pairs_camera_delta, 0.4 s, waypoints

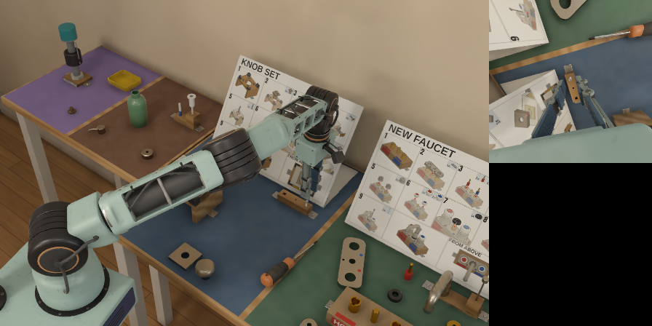R 174 67 1535, -1 75 67, -62 52 -59, 26. Base. Camera 1963, 1 -75 -66

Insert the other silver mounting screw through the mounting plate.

position x=+0 y=+28 z=+28 rotation rx=+0.0 ry=+0.4 rz=+0.3
